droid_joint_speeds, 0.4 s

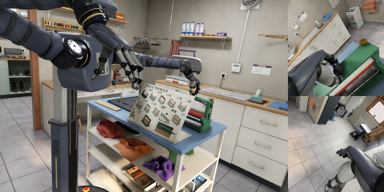R joints 41 119 -26 120 108 -58 17, 392 -444 417, 0 0 -100, 100 0 0, 96, tips 15 -12 123, 21 106 124, 4 106 125, -13 107 122, -28 104 102. L joints 77 63 -76 90 47 -82 76, 604 459 236, 1 1 -100, -68 -73 -2, 30, tips 15 -23 125, 24 -68 126, 6 -67 126, -10 -40 66, -21 -39 59. Torso joints 813. Base. Camera 579 -872 499, -24 94 -24, 96 27 10

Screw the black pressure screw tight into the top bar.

[0.00, 0.00, 0.01, 0.00, 0.00, 0.00, 0.01, 0.00, 0.000, 0.000, 0.000, 0.000, 0.000, 0.000, 0.000, 0.000, 0.000, 0.000, 0.000, 0.000, 0.000, 0.000, 0.000, -0.01, 0.03, 0.00, 0.01, 0.01, 0.05, -0.05, 0.88, 0.013, -0.103, -0.050, -0.008, 0.050, -0.021, -0.002, 0.045, -0.025, 0.000, -0.001, -0.004, -0.001, -0.001, -0.006, 0.000, 0.000, 0.000, 0.000]
